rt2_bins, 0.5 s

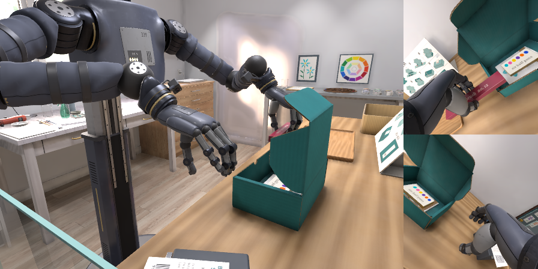R 519 -211 994, 25 3 -97, 96 13 26, 67, tips 15 6 125, 21 88 126, 4 88 125, -12 88 122, -27 90 109. L 545 182 974, 4 1 -100, -100 4 -4, 23, tips 15 -26 124, 21 -64 125, 4 -63 125, -13 -63 122, -27 -60 109. Base. Camera 755 -584 1195, -54 79 -29, 83 56 -2

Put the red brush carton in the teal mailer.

0 128 128 128 128 128 128 77 128 128 128 128 128 128 128 128 128 128 128 128 128 128 128 127 122 128 128 128 128 234 127 128 128 128 128 128 128 128 128 128 128 128 128 128 128 128 128 128
